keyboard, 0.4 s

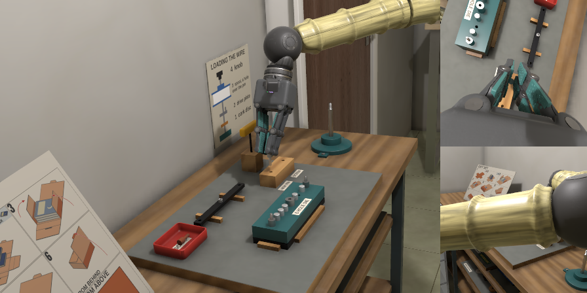R 62 451 1155, -24 88 -42, -87 0 49, 11. Base. Camera 568, -3 36 93, 100 10 0

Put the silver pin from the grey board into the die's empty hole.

> d2 r5 s10 x11
